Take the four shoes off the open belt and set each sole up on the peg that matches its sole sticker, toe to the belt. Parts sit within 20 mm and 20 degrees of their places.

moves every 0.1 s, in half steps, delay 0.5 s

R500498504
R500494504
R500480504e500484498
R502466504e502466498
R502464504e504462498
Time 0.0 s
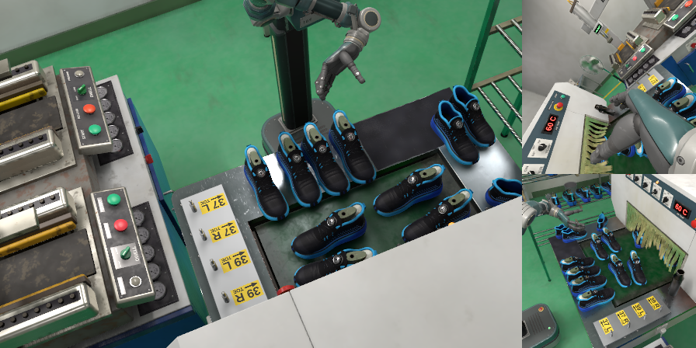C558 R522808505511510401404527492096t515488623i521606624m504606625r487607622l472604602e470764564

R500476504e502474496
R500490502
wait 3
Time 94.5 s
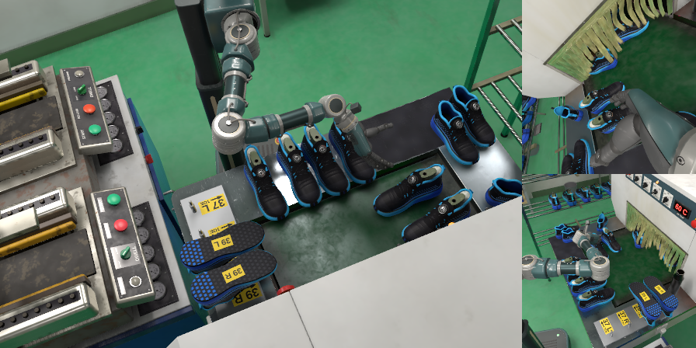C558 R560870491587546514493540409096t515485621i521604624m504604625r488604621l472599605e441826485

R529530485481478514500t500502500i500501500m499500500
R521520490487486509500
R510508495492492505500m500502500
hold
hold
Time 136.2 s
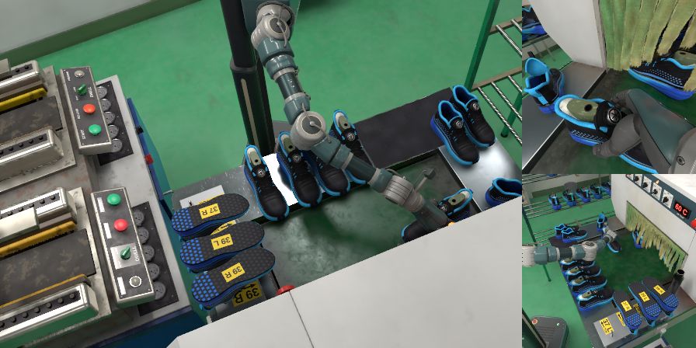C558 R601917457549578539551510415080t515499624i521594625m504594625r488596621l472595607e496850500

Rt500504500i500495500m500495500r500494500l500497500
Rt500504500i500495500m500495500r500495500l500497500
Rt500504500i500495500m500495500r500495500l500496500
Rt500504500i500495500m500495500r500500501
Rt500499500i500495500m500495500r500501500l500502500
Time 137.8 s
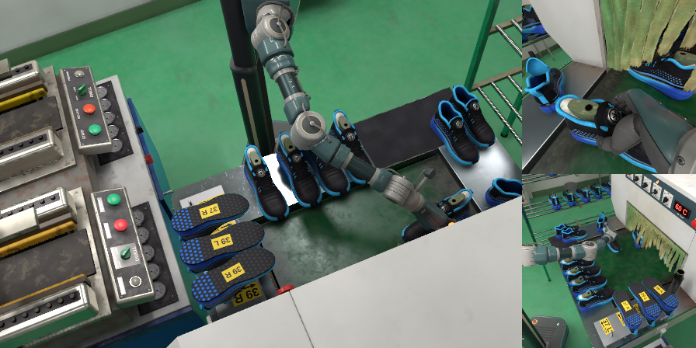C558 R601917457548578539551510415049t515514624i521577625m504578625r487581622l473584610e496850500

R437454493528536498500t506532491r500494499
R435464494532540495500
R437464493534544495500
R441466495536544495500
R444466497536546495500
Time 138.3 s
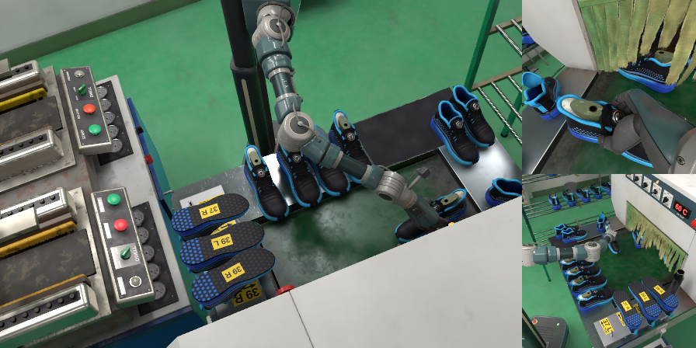C558 R594908455555574539540518410043t513517624i520574625m503576625r488578622l473584610e487843495

R444470497536546495500
R444470497536544495500t507530492l500499500
R446480497534542497500
R450494498532540497500
R456512498530536495500
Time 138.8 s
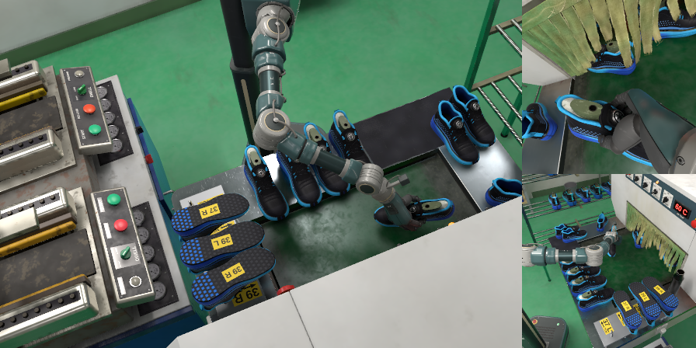C558 R578900452573560533505544410042t513518624i520574625m503576625r487578622l473584610e470834492

R460526499528532496500
R464540499524530496500
R470548501522528496500
R474550500520522498500
R478544502516518499500
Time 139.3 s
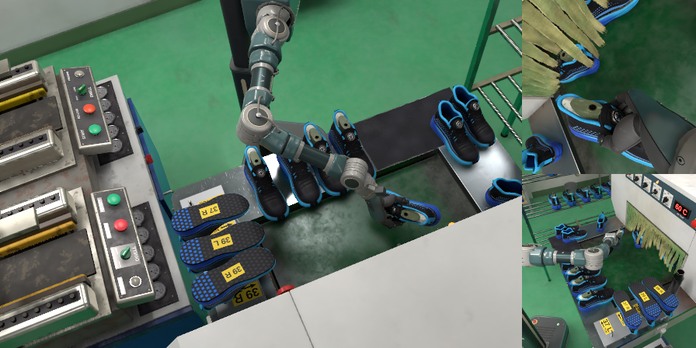C558 R565896449585549517474569432042t514518624i520575625m503576625r487578622l473583610e458828493

R482534502512514499500
R486526505508510499500
R492514505
R494506505502502500500
R496498504
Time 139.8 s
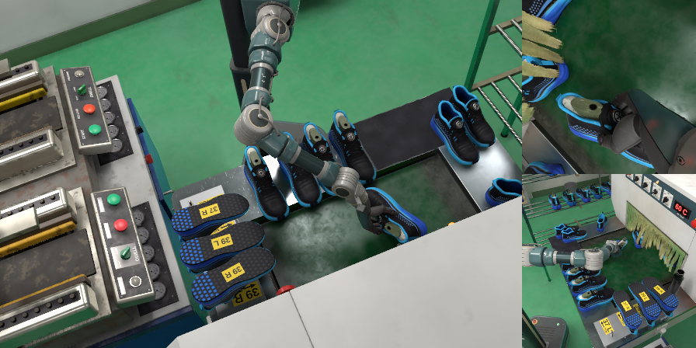C558 R557909448590544504462581455042t515519624i520575625m504576626r487578622l473583610e458828493

hold
hold
R499498506500500498500t502522495i500484497m501491498r500496499
R496498502t500508499i500494499m500497499r500499500
R492496501t500499500i500501500m500501500r500501500
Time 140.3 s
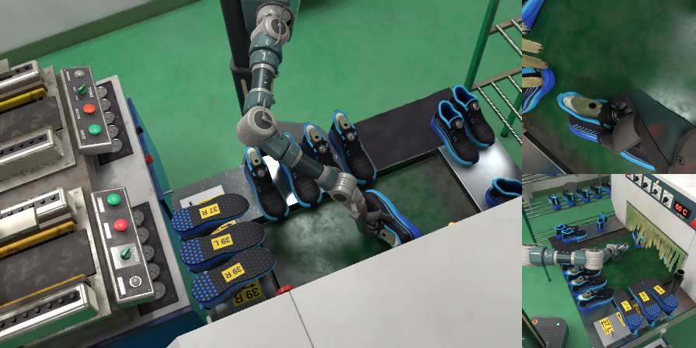C558 R555916447590544500459583462042t516519624i520576625m504576626r487578622l473583610e459830493

R488494499t499499500m500501500r500502500l500502500
R484496495t499498500i501500500m500501500r500502500
R481500490t500498500i500500499m500501500r500502500
R481500488t500494500i500503500m500504500r500505500l500505500
R479500484t499489500i500508500m501509499r500509500l500510498
R474498480t499486500i501513500m501515498r500514500l500513496
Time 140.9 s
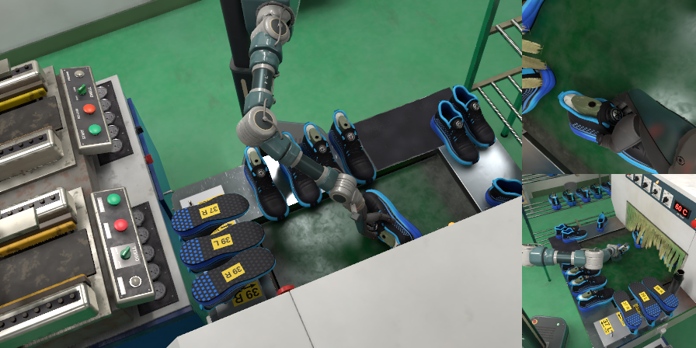C558 R555916447590543500460583462046t517518624i520579625m503578626r487579622l473583610e460830493

R472498478t499484500i501514500m501519498r500516500l500510495
R470498477t499484499i502516498m500516499r500514500l499513493
R472496478498500504500t499484497i502520493m500514498r500516496l499515491
R477482484497500510500t500483494i502518491m500513495r501515494l499516488
R483466489493500517500t501485492i501515489m501508494r500520489l498514487
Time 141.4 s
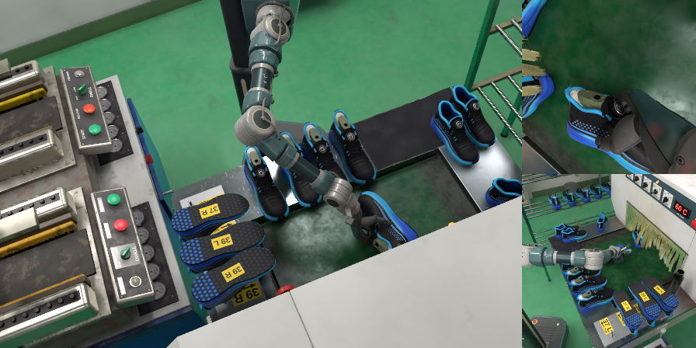C558 R551917443590543500460584462062t516511625i520588625m503586626r487586622l473591609e458830493

R488446495490502525500t500490494i500507494m501508493r500514491l499509491
R494430503489504533500t499496497i499499500m500506494r501508494l499504496
R503430516486504541500i500497501m500504498r501500500l500501500
R512438521484504548500t500500499i500499499m500499501r500496503l500499501
R518456527483506554500i500502498m500497503l501497503
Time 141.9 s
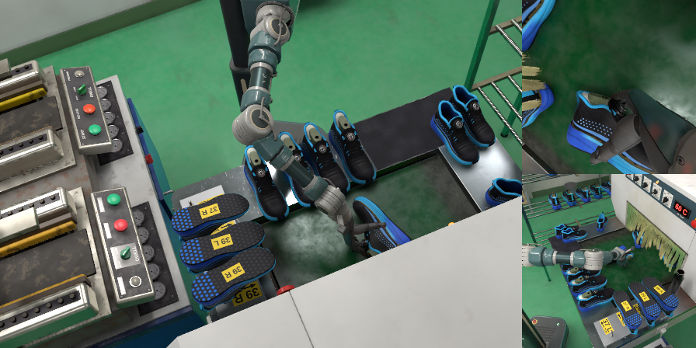C558 R544916437589546500458582462096t515485622i522618619m503614622r487610619l472612597e457828493

R523480534481508556500i500503497m500497502e574532494
R526506540479506556500i500503497r500499501e594534496
R526526544481506554500i500503497
R524532542482506550500i500503497
R517532537486504541500i500503497
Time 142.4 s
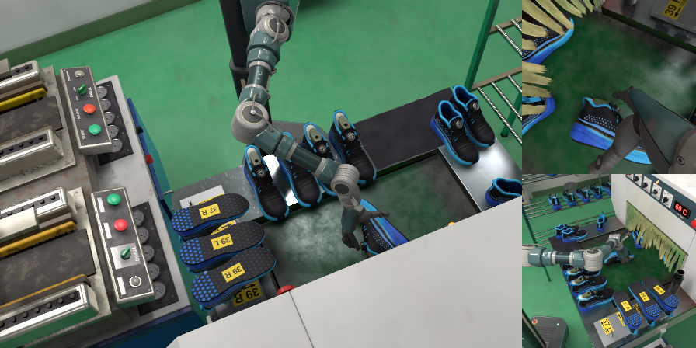C558 R542900437569572491433559456096t515475616i521618618m504622615r488622612l471619591e456826493

R512526527489504531500i500504497
R508518519492502523500
R503510514497502512500
Ri501504497
R498498502500500500500i501503497
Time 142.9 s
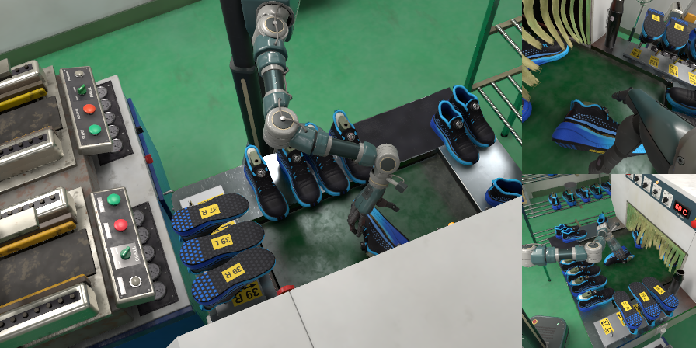C558 R547903446525593474412511454096t515476615i521617619m504619617r488620614l472616593e479835493

Ri500503497
Ri500503497
Ri500504496
Ri500504496
R500500502i500504496
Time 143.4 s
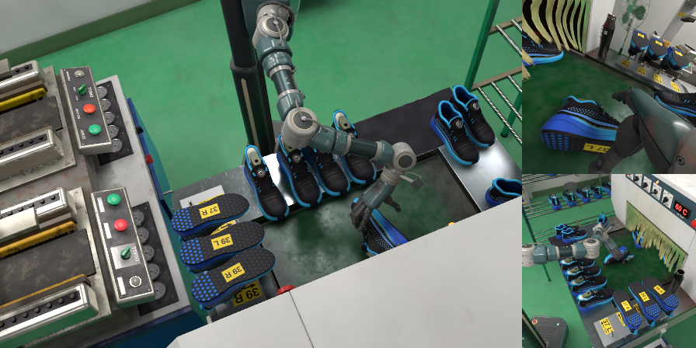C558 R548908450507594468410492456096t515476615i521617619m504619617r488620614l472616593e490840496

Ri500503497
Ri501503497
Ri501503497
Ri501504496
R496498502
R494500503500502502500
R494506503502504502500i500499500
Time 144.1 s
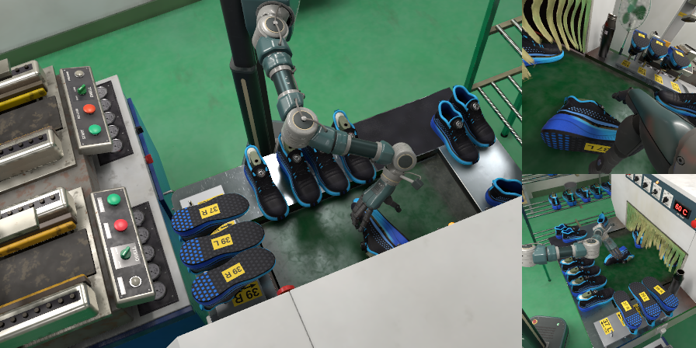C558 R548908450507594468411492456096t515476615i521617619m504619617r488620614l472616593e490840496

R496514502502506504500
R496522500
R496530498500504502500
R496534498
R498540498
R498540498
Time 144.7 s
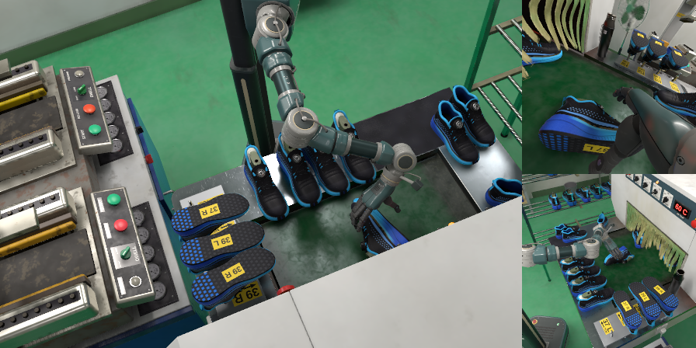C558 R548909450506595469410492457096t515476615i522621615m504619617r488620614l472616593e491840496

R500534498
R500526498500500500500
R498518500
R498510502
hold
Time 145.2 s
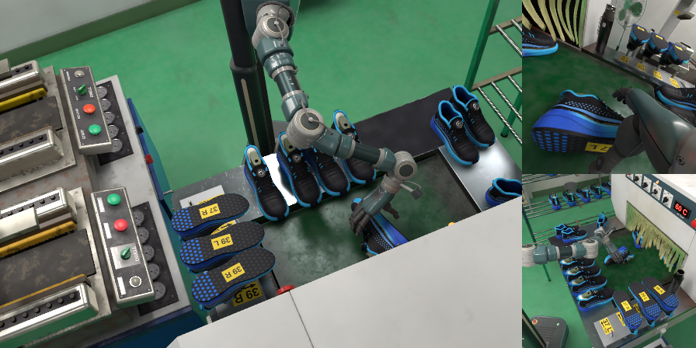C558 R547919449503595469409490460096t515476615i521619616m504619617r488620614l472616593e495845498

hold
R498498502
hold
Rt500503503i500494504m500495504r500495504l500495504
Rt500504503m500495503
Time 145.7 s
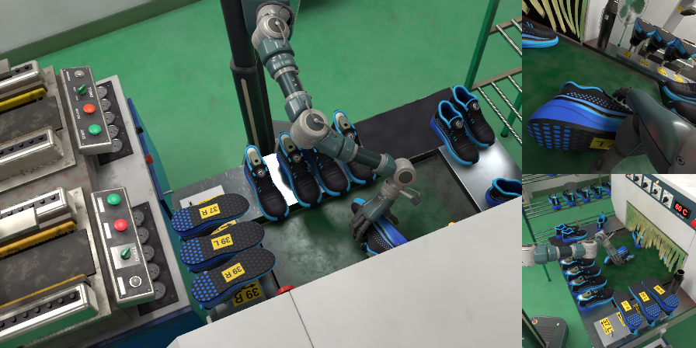C558 R547925448503595469409490460096t515476615i521619616m504619617r488620614l472616593e497847499

Ri500493504m500495503r500494504l500495504
Rt500502501i500493504m500495503r500493504l500495504
Rt500502501i500493504m500495503r500493503l500495504
Rt500502501i500492504m500495503r500493502
Rt500503501i500491503m500495502r500494501l500494504
Rt500505503i500492503m500495502
Ri500499501m500495501r500494500l500499500
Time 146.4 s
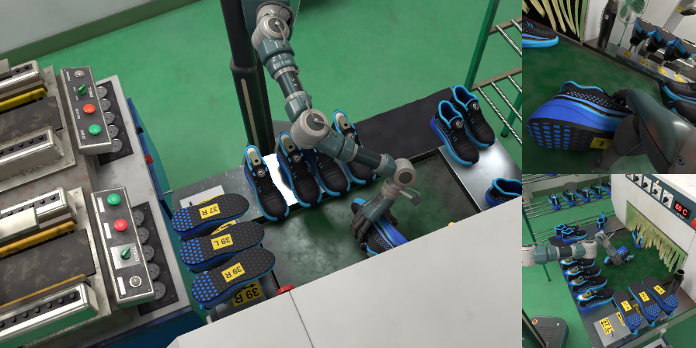C558 R547925448503595469409490460096t515479618i521613620m504614621r488613618l472611598e497848500

Rt500504502i500502499m500496500r500494500
Rt500499499m500495500r500494500
Rm500495500r500494500
Rm500495500r500494500
Rm500495500r500494500
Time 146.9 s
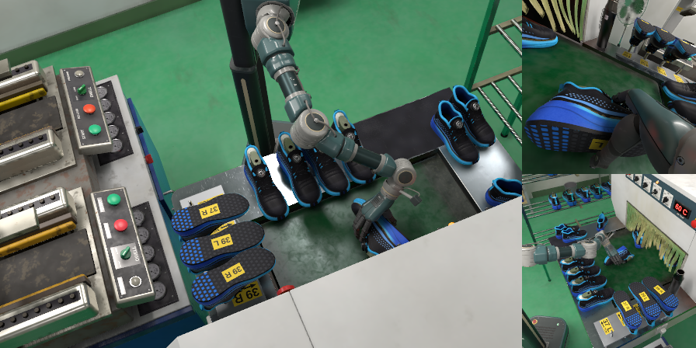C558 R547925448503595469409490460096t515484621i521606624m504605625r488604621l472603603e497848500

Rt500499500m500495500r500494500
Rm500495500r500494500
Rm500495500r500494500
Rm500495500r500495500
Rt500508502i500495501m500498500r500507500l499498501
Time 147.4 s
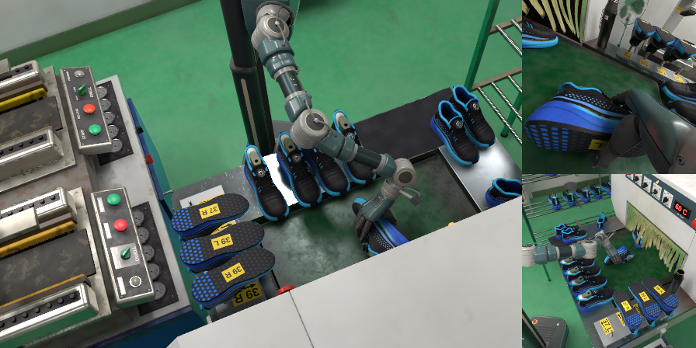C558 R547925448503595469409490460096t515484621i521605624m504598625r488593621l473602604e498847500

Rt500522505i500488503m500495500
Rt501534504i500482504m500491499l499497502
Rt501532502i500481503m500490499l500496502
Rt501534503i500478502m500484498r500494501
Rt501537503i500476500m500484498l500499501
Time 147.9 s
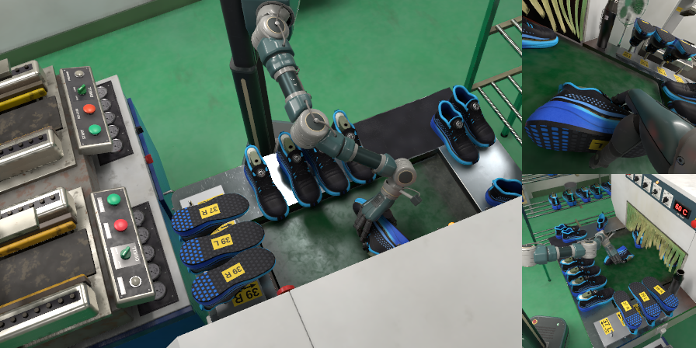C558 R547925448503595469409490460096t515483621i521604625m504592625r488586621l473601604e498848500

R500502504m500486498r500495500l500498501
Rt501537502i500481499r500496500l500497501
Rt500534502m500486498r500496500
Ri500480500m500485497r500496500
Rt499531501r500496499l499495502
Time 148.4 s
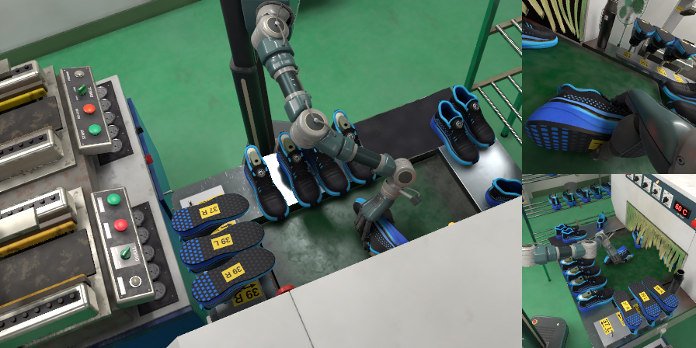C558 R547924448503595469409490460083t515493624i521597627m504586625r488590622l473594607e497847499

Rr500502500l499495502
hold
Rt498530501m500487498l501498500
Rr500498500l501499500
Rr500495499
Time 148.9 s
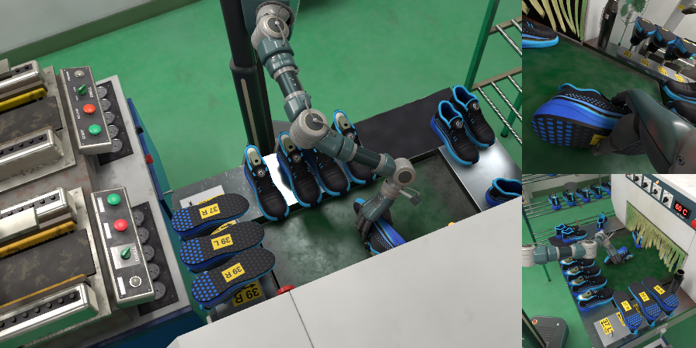C558 R547924448504595470409491460076t516499626i520594626m504586625r488583622l473592608e497847499

Rt496529500r500497500
Ri502484500r500503500
Rt495530499i502482500m501487498r499502500
Rr500498500
Rr500495500
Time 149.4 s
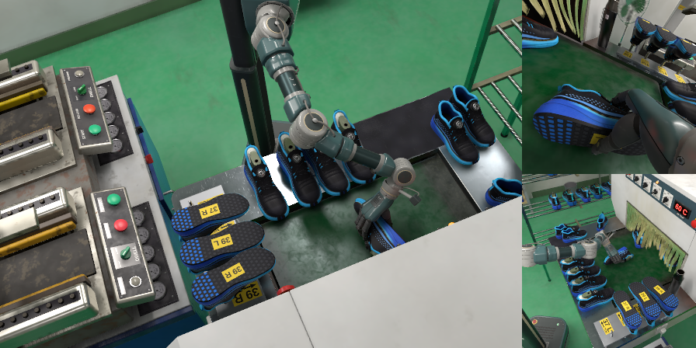C558 R547924448504595470409491459073t517500626i519591626m504584625r488584622l473588609e497847499

hold
Rt494531499r500501500
R498498504
R498492502
R498484502502500498500
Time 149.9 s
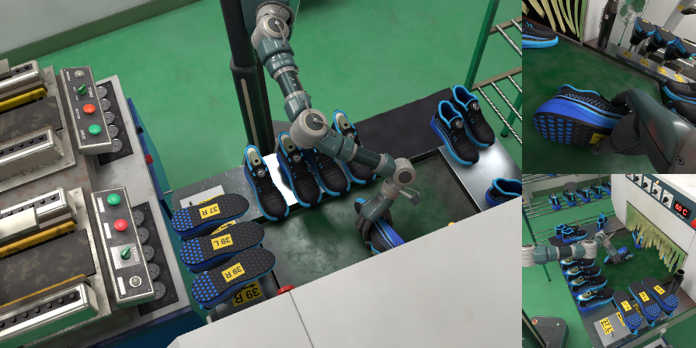C558 R547924448504595469409491460071t517500626i520590626m505583626r488582622l473588610e497847499

R496476502503500494500r500498500
R496466504505498490500
R494460505507498483500
R492456503508498475500t500530499r500502500l499501500
R490450501510498471500
R492452503513496469500t502530499l498500500
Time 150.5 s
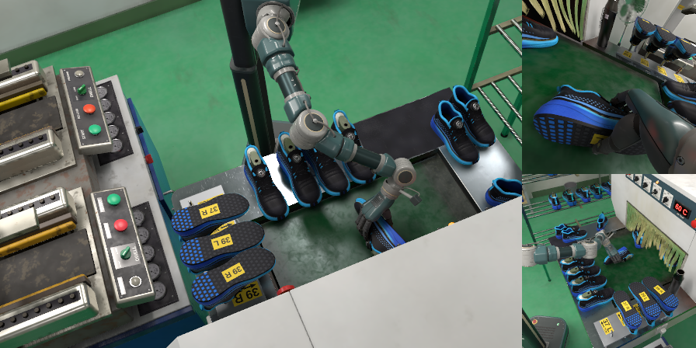C558 R547924448504595470409492460070t515500626i520589626m505582626r488582622l473587610e496847499

R492456503513496467500t504530499m500488498r500497500
R492460503513498467500t505529499r500496500l498498501
R492458501513500467500t506529499r500498500l499498501
R492456501511502467500t506529499i500483499r500502500
R490450501507508467500
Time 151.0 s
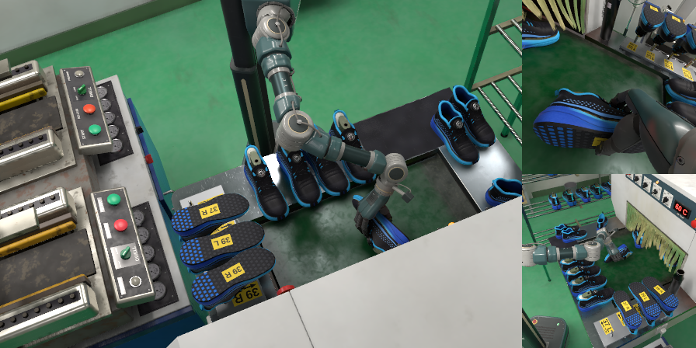C558 R547916448521595478410511459070t509501625i520588626m505582626r488582622l473589609e484840494

R486442503503516468500m500487498l499500500
R484434503501524468500t503529499i501481499r500498500
R484426501499530466500
R484420501497536466500
R482418502495542466500i502480499m500486497r500502500
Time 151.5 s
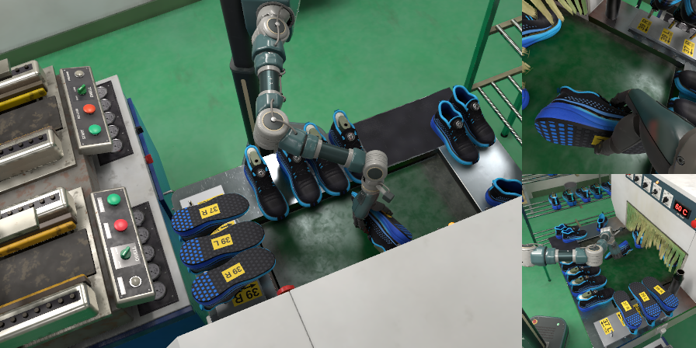C558 R547906448549586489418542461070t513501626i520590626m504583626r488580622l472588610e468832492

R482418502495544466500
R484418501495544466500
R486418503495544468500t501528499i501479500r500498500l500501500
R486420501495542468500
R488426501495538470500
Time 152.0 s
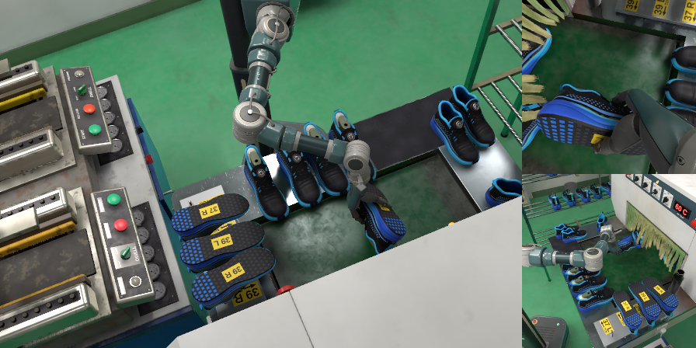C558 R544889447569568475427566480070t515502626i520591626m504584626r488580622l472588610e454825493

R490436501496534474500t500528499i502477500m500484498r500501500l500499500
R492448503496526480500
R494460503497520486500
R494472503497512492500t499527499i502476499m500483497r500497500l501499500
R496486504498504496500
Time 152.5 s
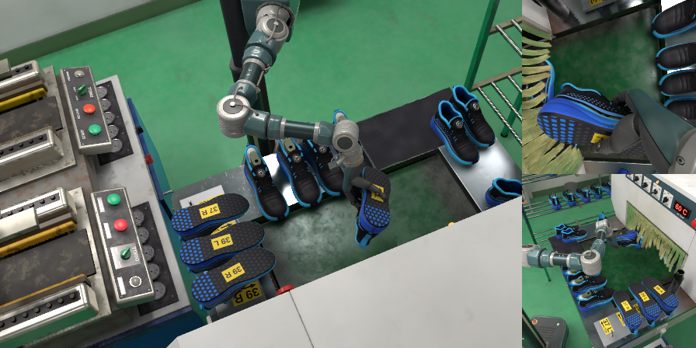C558 R541867445569545443447585504071t516502626i519592626m504585626r488581622l472589609e444820496

hold
R496494504498500500500r500499500l500499500
hold
B497501497
R498494504 B489505489
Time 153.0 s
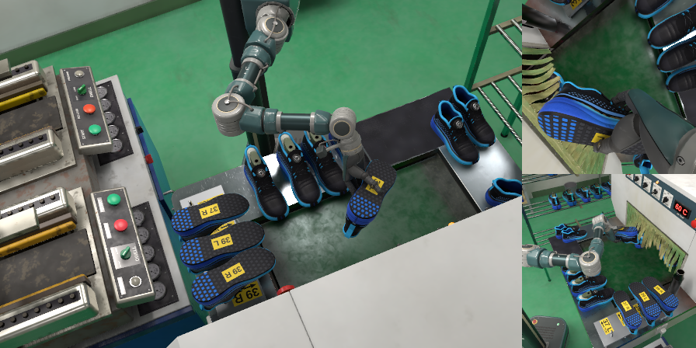C558 R539855444560533427464593512071t515503626i520593626m504586627r488582622l472587610e442819497

B477510478
B465515466
B455519457
R491490507498500500500 B449522450
B445525446
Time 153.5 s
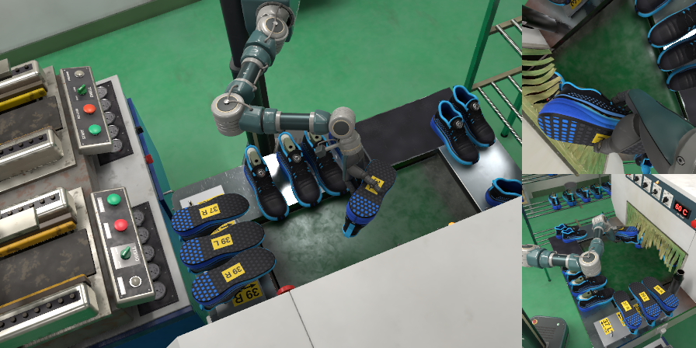C558 R538855443560532427465593512071t514503626i520593626m504586627r487582622l473586610e441819497

Rt502528498i501477499 B443526444
B444526445
B448524449
B454521454
B462517462
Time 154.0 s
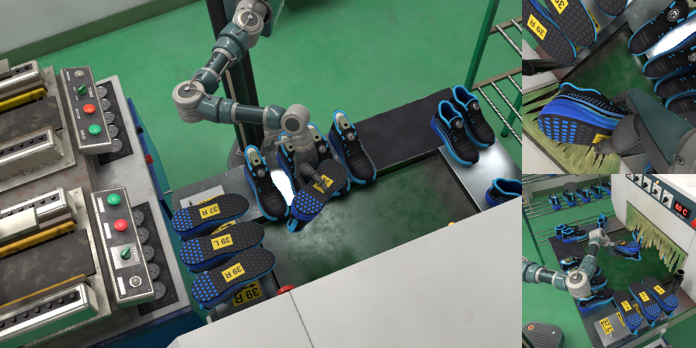C558 R496855447549532419467593516071t513503626i520593626m504586627r487582622l473586610e407819514

B472512472
B483507483
B494502494
hold
hold
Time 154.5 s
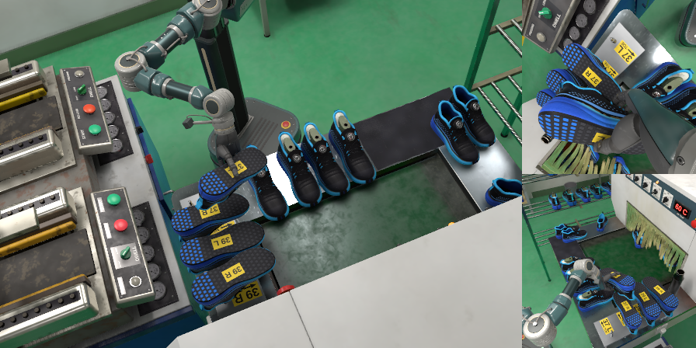C558 R436855465532532411471593523071t515504626i520594625m504586627r487582622l473586610e363819546

hold
hold
hold
hold
hold
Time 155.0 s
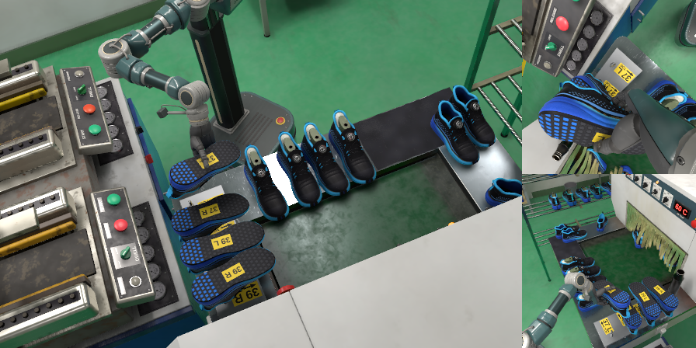C558 R419855471527532409472593524071t515504626i520594625m504586627r487582622l473586610e351819557

hold
R501494506498500502500
R497496506500500500500t499528499r499500500
R491508511499504494500
R483524516499508490500
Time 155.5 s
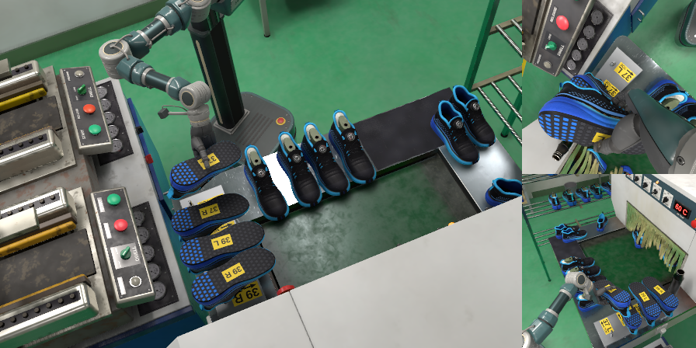C558 R419855471527532409472593524071t515504626i520594625m504586627r487582622l473586610e351819558

R476544520501512484500
R468556523502516478500i501477500m501484497r501498500
R462572527504520474500
R462578527503520470500
R468570525504518472500
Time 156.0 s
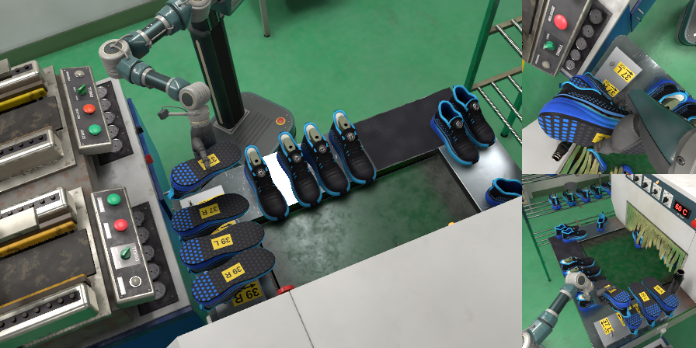C558 R419856471527532409474593525071t514504626i520593625m504586627r487582622l473586610e350819558

R476556520502516478500
R485540515501512486500t499528498m500483497r500499500
R493526511501508490500
R499508508
hold
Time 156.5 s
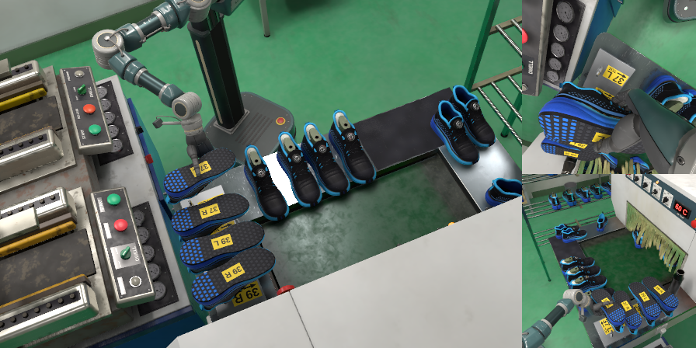C558 R410874476518528406500596528071t515504626i520594626m504587627r487582622l473586610e343815565

R501494506500500502500
hold
Rt496528498r500501500
R500498504498500504500
R502502502499500506500t495527498i502475500r500497499
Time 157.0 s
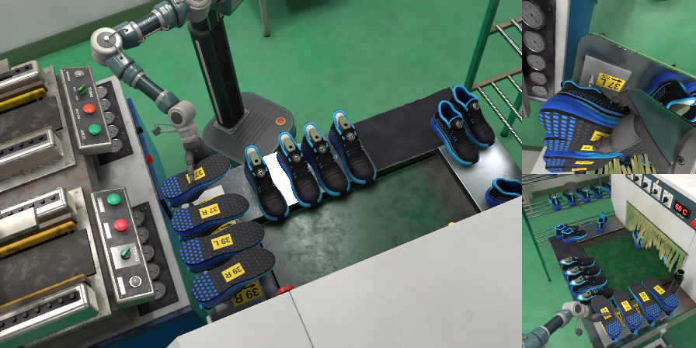C558 R406886478513527404516594529071t518505626i520595625m505586627r487582622l473586610e342815567

R502504504499500506500r500495499
R500502504i501474499m500482497r500498499
R500500504r500501500
R500500502
R502500500r500498500
R502500498
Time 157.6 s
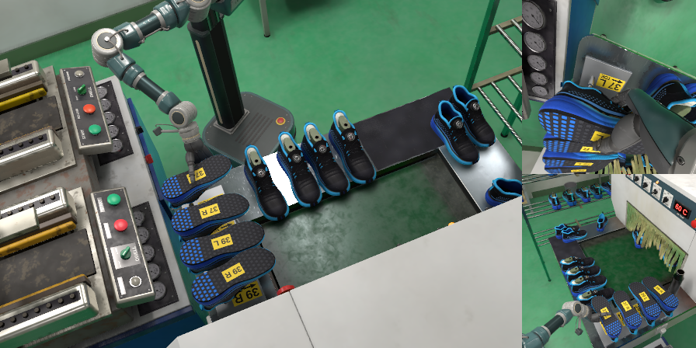C558 R406887478512527404515595529071t517505626i520595626m505587627r487582622l473586610e343816566

R502500498
R502502500
R502502502
R500502504
R497504506
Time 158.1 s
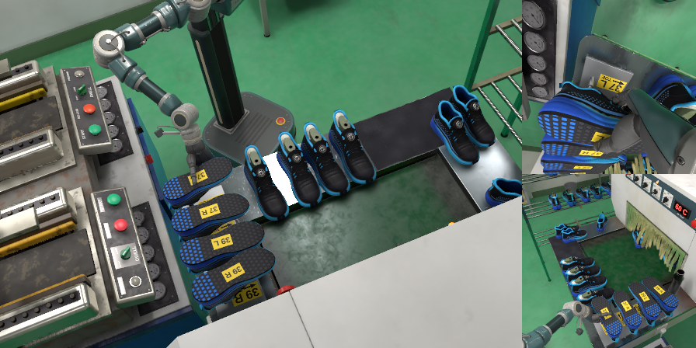C558 R406889478512527404513595528071t516504626i521594626m505586627r487582622l473586610e344816565

R497506506
hold
R496500502500502502500
hold
Rt502528499i500477500l499500500
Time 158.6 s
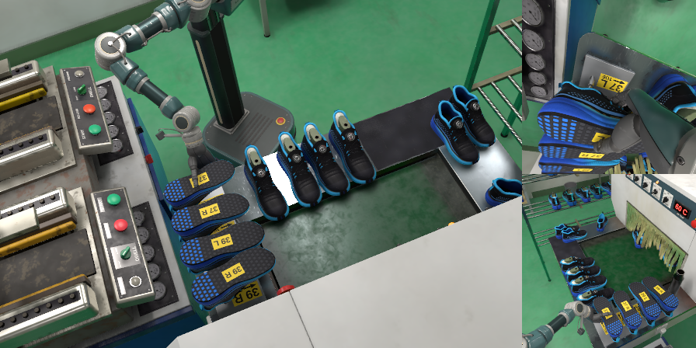C558 R407890477512527404513595528071t515504626i521594626m505586627r487582622l473586610e345817564

hold
hold
R496492504t500528498m499484497r501500500l500499500
R497488506
R497488506
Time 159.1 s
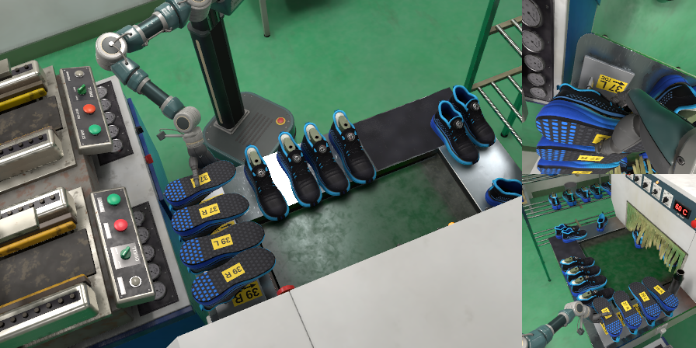C558 R407891477511527404513595528070t512504626i521592626m505585627r487582622l473586610e345817563

R497492506
hold
R498496504
R498496502t496528498i502474499l500499500
R498496502r500498500
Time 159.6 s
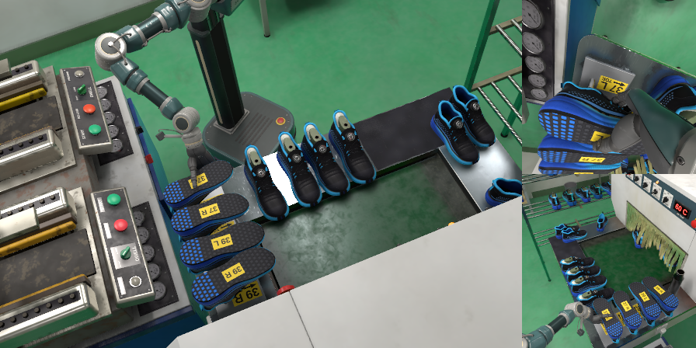C558 R406892477511527404513595528070t517505626i520594626m504586627r488582621l472585610e345817564

R498496502
hold
Rt496528498r499500500l500499500
hold
hold
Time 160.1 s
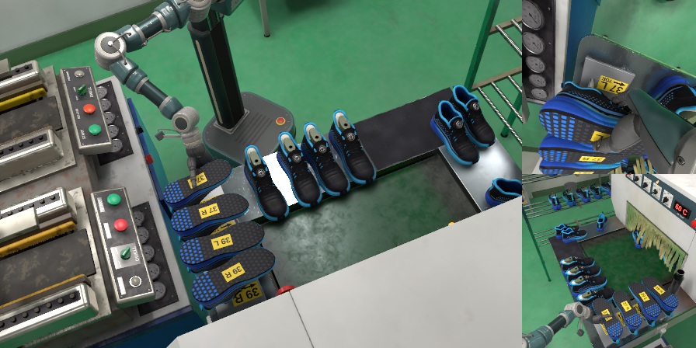C558 R406892477511527404513595528071t517504626i520594626m504586626r488582621l472585610e345817564

hold
R500498504t497524499i501478500m500486498r501499500
Rt498510501i501491501m500494500r500499500
Rt500499500i500501500m500500501r500501500
Ri500501500m500501500l500501500
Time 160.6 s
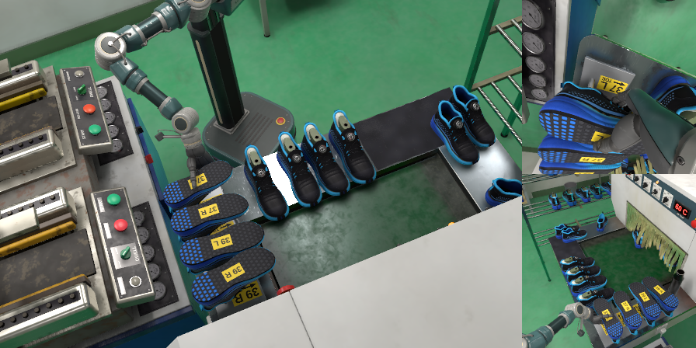C558 R406892477511527404514595528071t516505626i520594626m504586626r487582622l473583610e345817564

Rt500497500i500501500m500499499r500501500l500503500
R500496504500500500500t500496500i500498501m500498499r500502500l500503500
Rt500495499i500500501m500501499r500504500l500505500
Rt500487497i500505500m500512499r501511499l499514495
Rt500480493i500512496m500521496r501528496l500520491
